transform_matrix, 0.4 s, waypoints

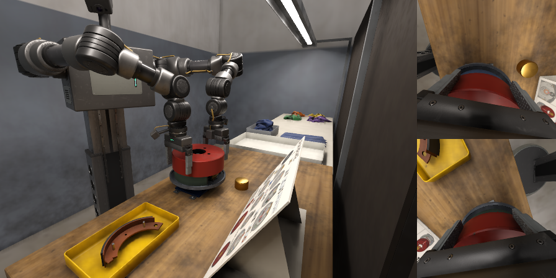R 482 64 121, 0 -1 -100, -100 -1 0, 110. L 480 267 121, -1 0 -100, 100 1 -1, 110. Base. Camera 1054 -337 425, -69 67 -27, 69 72 2
right matrix: 0.013 -1.000 -0.004 0.482 -1.000 -0.013 -0.005 0.064 0.005 0.004 -1.000 0.121; gripper: 0.110
left matrix: -0.011 1.000 -0.008 0.480 1.000 0.012 0.001 0.267 0.002 -0.008 -1.000 0.121; gripper: 0.110
base: 0.000 0.000 0.000

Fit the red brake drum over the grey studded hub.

right matrix: 0.011 -1.000 -0.002 0.478 -1.000 -0.011 0.022 0.078 -0.022 0.001 -1.000 0.131
left matrix: -0.009 1.000 0.000 0.476 0.999 0.009 -0.033 0.252 -0.033 0.000 -0.999 0.131
